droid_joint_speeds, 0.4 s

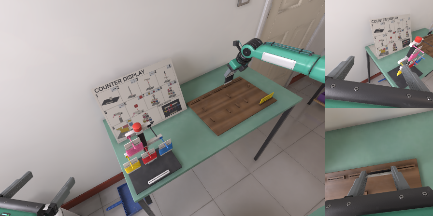R joints 83 51 -87 64 83 -61 10, 792 -474 887, 42 3 -91, 8 -100 0, 55. L joints 7 46 38 132 -97 83 -12, 479 409 1101, 79 -46 -40, -53 -84 -9, 110. Torso joints 576. Base. Camera 196 164 1515, 64 -21 -74, -42 -90 -11

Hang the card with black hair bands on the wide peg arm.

[0.05, 0.29, 0.02, 0.52, -0.09, -0.11, 0.24, 0.57, 0.00, 0.00, 0.01, 0.00, 0.00, 0.00, 0.00, 0.00, 0.000, 0.000, 0.000, 0.000]
